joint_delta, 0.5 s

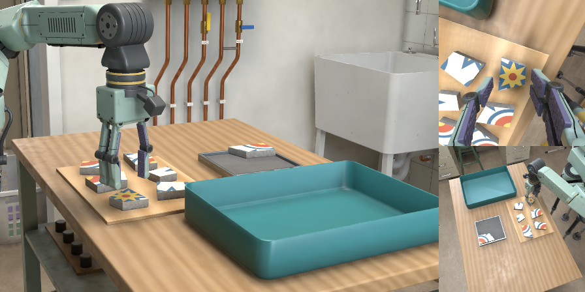R joints -76 111 57 138 51 94 3, 484 -16 67, 0 0 -100, -96 -29 0, 58. Torso joints 546. Base. Camera 89 -1000 409, 48 83 -27, 87 -50 3

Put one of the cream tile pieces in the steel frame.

R500493523519522482492500 B500500500
